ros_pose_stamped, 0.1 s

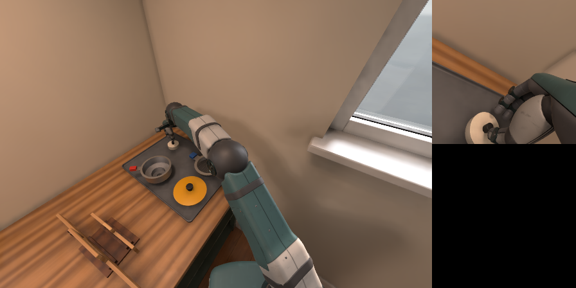R 656 462 77, 1 0 -100, 80 60 1, 21, tips 15 29 124, 24 65 126, 6 65 126. Base. Head 4 42. Camera 24 179 614, 74 5 -67, 7 -100 0
pose: {position: {x: 0.6563, y: 0.4618, z: 0.0772}, orientation: {x: 0.449, y: 0.894, z: 0.003, w: 0.002}}
gripper: {position: 0.0211}
thumb: {thumb_x: 0.0148, thumb_y: 0.0290, thumb_z: 0.1242}
index: {index_x: 0.0240, index_y: 0.0647, index_z: 0.1256}
middle: {middle_x: 0.0061, middle_y: 0.0653, middle_z: 0.1256}
base: {forward: 0.0000, left: 0.0000, turn_left: 0.000}
head: {pan: 0.071, tilt: 0.731}

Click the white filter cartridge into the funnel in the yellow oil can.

pose: {position: {x: 0.6590, y: 0.4599, z: 0.0753}, orientation: {x: 0.450, y: 0.893, z: 0.003, w: 0.000}}
gripper: {position: 0.0218}
thumb: {thumb_x: 0.0148, thumb_y: 0.0287, thumb_z: 0.1243}
index: {index_x: 0.0240, index_y: 0.0649, index_z: 0.1256}
middle: {middle_x: 0.0061, middle_y: 0.0655, middle_z: 0.1257}
